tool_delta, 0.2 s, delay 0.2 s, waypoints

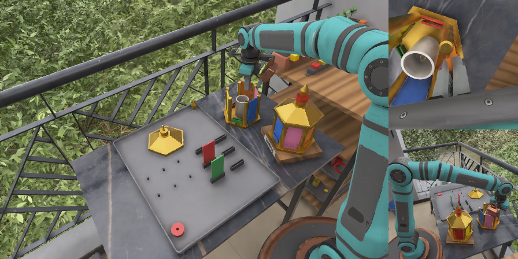R 182 637 883, 0 100 0, 44 0 90, 3. Camera 1479, -5 71 71, 100 8 0

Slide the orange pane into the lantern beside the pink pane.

R499500515500500500497
